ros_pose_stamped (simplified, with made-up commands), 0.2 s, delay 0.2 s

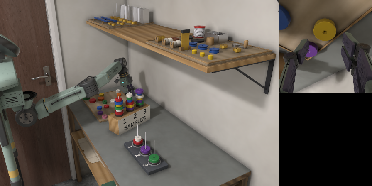R 908 140 76, 18 -21 -96, 74 67 -1, 60. Base. Camera 206 -1404 822, 41 82 -39, 89 -45 -2
pose: {position: {x: 0.9078, y: 0.1398, z: 0.0765}, orientation: {x: 0.399, y: 0.906, z: -0.059, w: 0.127}}
gripper: {position: 0.0604}
base: {forward: 0.0000, left: 0.0000, turn_left: 0.000}

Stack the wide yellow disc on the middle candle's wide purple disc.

pose: {position: {x: 0.9071, y: 0.1387, z: 0.0483}, orientation: {x: 0.399, y: 0.906, z: -0.059, w: 0.128}}
